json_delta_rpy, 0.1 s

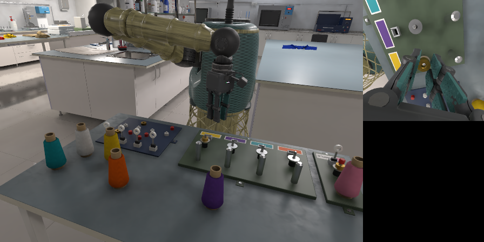R 653 -35 153, 0 -1 -100, 74 -67 0, 20. Camera 1363 -63 455, -90 -12 -43, -14 99 3

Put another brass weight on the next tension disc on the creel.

{"arm": {"position": {"x": 1.9, "y": 16.6, "z": -10.4}, "grip": 0.09}}
